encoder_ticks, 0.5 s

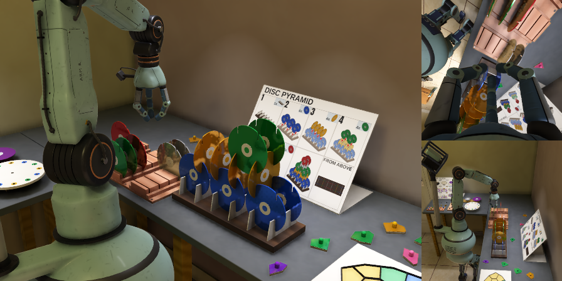R joints 54 -4 118 7 60 20, 207 -279 233, -2 -1 -100, 24 -97 1, 19, tips 0 -18 146, 15 9 147, -15 8 147. Torso joints 257. Base. Camera -989 232 687, 79 -47 -38, -51 -86 1
2657,2005,3395,2124,2735,2272,19,0,-18,146,15,9,147,-15,8,147,257,0,0,2048

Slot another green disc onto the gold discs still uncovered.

2477,2113,3339,2114,2670,2451,19,0,-18,146,14,9,146,-15,8,147,257,0,0,2048
